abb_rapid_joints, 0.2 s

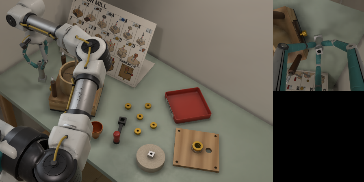R joints 108 -16 -96 73 102 -85 20, 530 282 127, 0 0 -100, 39 92 0, 17, tips 0 -13 197, 14 7 198, -14 8 198. Torso joints 257. Camera -316 -581 1272, 61 29 -74, 50 -86 7
MoveAbsJ [107.6,-15.6,-96.1,73.1,102.4,-84.7,20.3], vmax, fine, tool0;
g_MoveTo 17.4;
Set_thumb [0.0,-13.3,196.8];
Set_index [14.0,7.3,198.3];
Set_middle [-14.2,7.6,198.3];
Set_torso [256.9];

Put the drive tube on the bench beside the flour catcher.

MoveAbsJ [105.5,-15.5,-99.0,73.9,100.9,-81.5,20.8], vmax, fine, tool0;
g_MoveTo 2.6;
Set_thumb [0.0,1.5,191.5];
Set_index [-11.3,-5.4,187.3];
Set_middle [10.3,-5.7,187.3];
